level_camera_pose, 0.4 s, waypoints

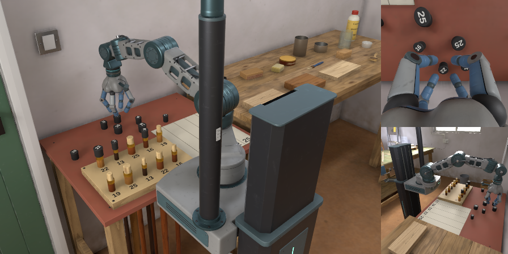R -324 746 1404, 0 100 -1, -99 0 12, 48, tips 0 -34 157, 33 0 157, 0 33 157, -34 0 157. Base. Camera 827, -1 51 86, 100 2 0
R419686601500600499401500512048t500500500i500500500m500500500r500500500 B500500500

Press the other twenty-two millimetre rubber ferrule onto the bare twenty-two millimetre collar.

R415692608499600500401499511048
